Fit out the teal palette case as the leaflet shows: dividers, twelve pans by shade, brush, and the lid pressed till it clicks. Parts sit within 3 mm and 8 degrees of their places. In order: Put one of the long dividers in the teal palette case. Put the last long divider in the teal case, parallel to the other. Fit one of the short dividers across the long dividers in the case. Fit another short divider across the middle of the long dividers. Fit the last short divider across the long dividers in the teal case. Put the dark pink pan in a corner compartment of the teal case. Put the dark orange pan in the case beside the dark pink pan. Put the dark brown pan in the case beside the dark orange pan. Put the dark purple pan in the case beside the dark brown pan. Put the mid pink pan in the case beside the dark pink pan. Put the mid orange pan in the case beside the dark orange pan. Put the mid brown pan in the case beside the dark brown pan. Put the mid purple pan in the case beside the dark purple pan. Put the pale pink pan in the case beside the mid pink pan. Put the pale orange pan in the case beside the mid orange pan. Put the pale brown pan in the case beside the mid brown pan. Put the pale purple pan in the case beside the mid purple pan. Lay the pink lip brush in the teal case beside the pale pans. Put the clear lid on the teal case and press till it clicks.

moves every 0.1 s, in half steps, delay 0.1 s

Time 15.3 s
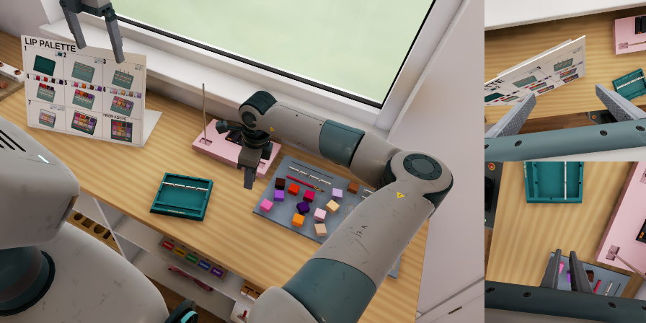C549 R520683383500600500530500595018e581607328 L409627451500600500589500455128e347584398

R634498472500512500500
R632498498500512500500
R628500525499512499500
R616500558499512499500
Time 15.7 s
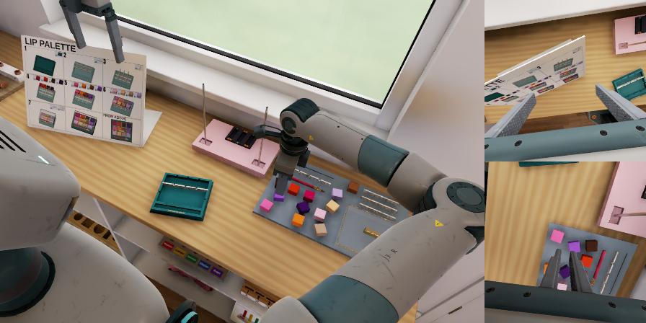C549 R542683380499600500537500593018e593607314 L409627451500600500589500455128e346583398

R603502581500512497500
R588506597501510499500
R575514598501508499500
R562528592501506499500
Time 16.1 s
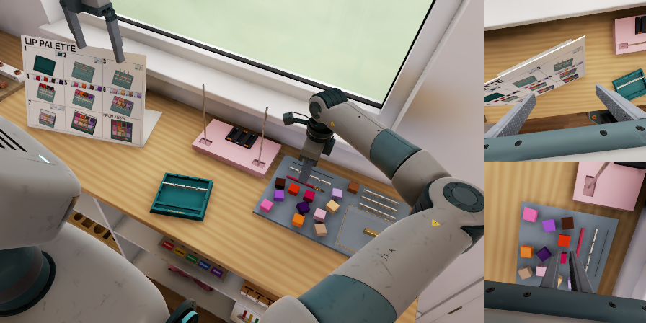C549 R561684396499600499543501590018e591609317 L409627451500600500589500455128e346583398

R549542576501506499500
R533548553
R518546528
R507530510
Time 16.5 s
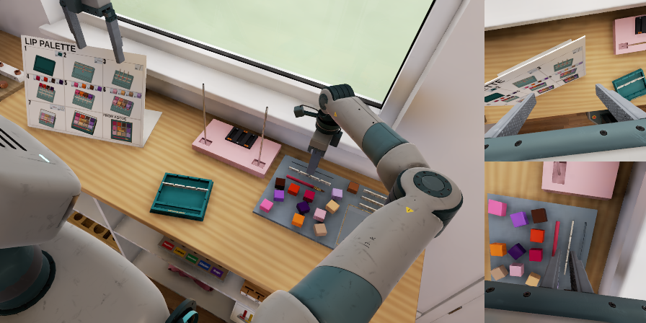C549 R567691406499600499545502589018e586612323 L409627451500600500589500455128e346583398

hold
hold
hold
hold
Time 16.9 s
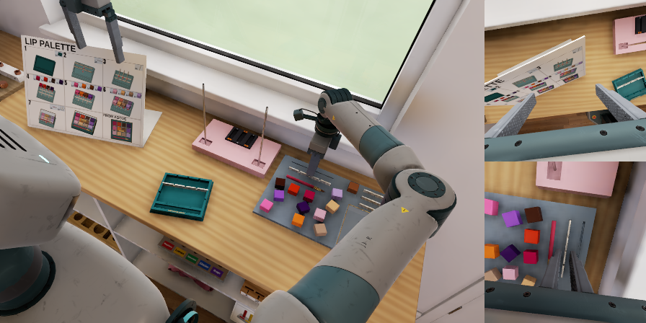C549 R568694407500600500545500589018e585614324 L409627451500600500589500455128e346583398

R500508497
R500518497
R500530497
R499534499
R499530499
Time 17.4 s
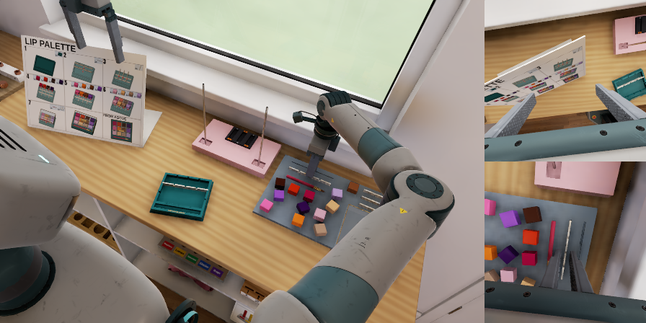C549 R568696407500600499545500589018e585616324 L409627451500600500589500455128e346583398

R500522497
R501512499
hold
hold
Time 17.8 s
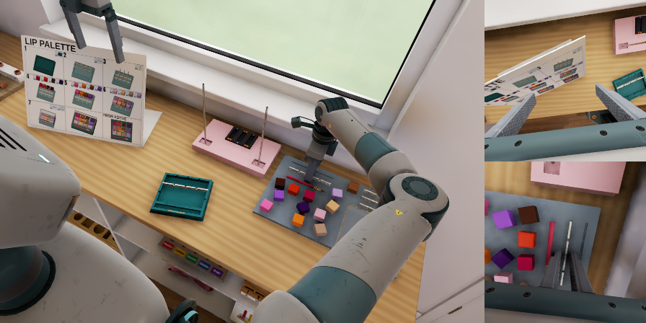C549 R568701407500600499545501589018e584618324 L409627451500600500589500455128e346583398

hold
R500498497501500499482
hold
hold
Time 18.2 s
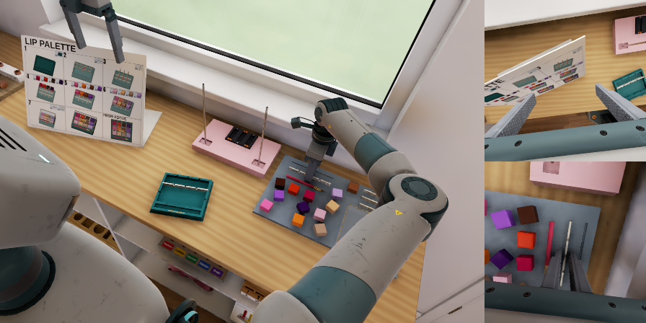C549 R568701407500600500545500589003e584618324 L409627451500600500589500455128e346583398

hold
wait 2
R501484496
R500464494
R495434487e507460496
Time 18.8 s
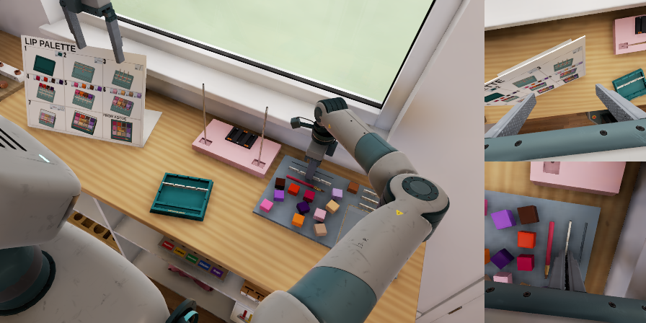C549 R568700407501600500545500589003e584618324 L409627451500600500589500455128e346583398

R484412474499498501500
R466412446499496501500
R447426419499494501500
R432452397499492501500
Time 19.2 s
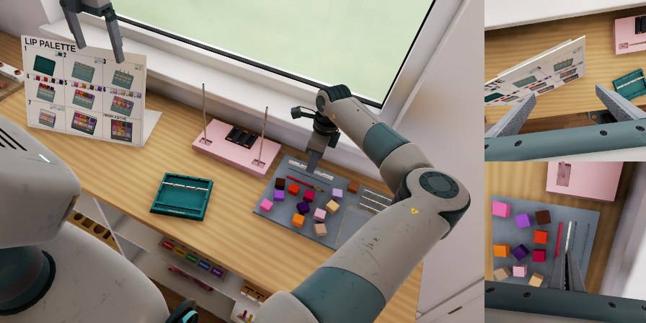C549 R564687402501600500544499590003e587611321 L409627451500600500589500455128e346583398

R422474390499490501500
R405490397499490501500
R390496415499488501500
R374498444499488501500e481496526
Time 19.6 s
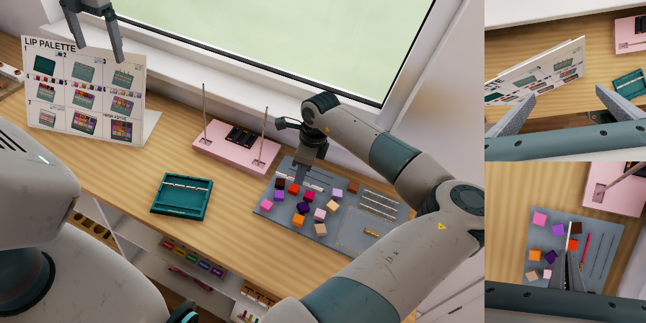C549 R551682385501600501539499592003e594607312 L409627451500600500589500455128e346583398

R363500470497488503500e462496555 Le506498503
R360500494499488501500
R359500510499488501500
R358502517499488501500
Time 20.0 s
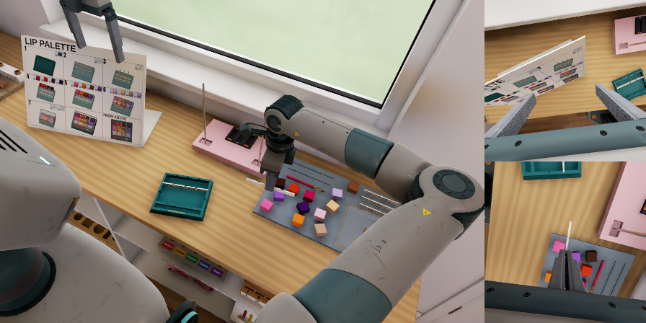C549 R526682381501600500532500595003e586606322 L409627451500600500589500455128e346583398

R359500518500488500500
R359498515501488501500
R359498510501488501500
R360498503501488501500
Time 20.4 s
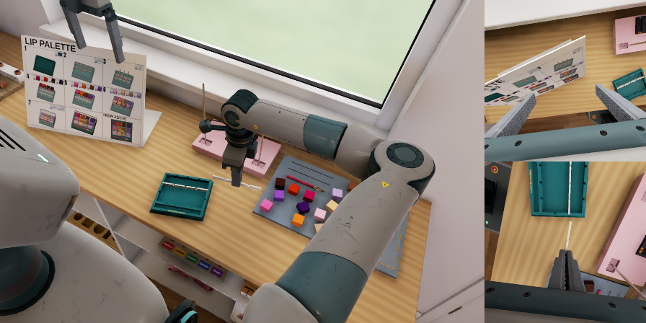C549 R505683384501600500526500596003e576606333 L409627451500600500589500455128e346583398

R360500497501488501500e400504571
R364508492501488501500e401508564
R372520489501488501500e403510556
R395540489500490500500e418528546
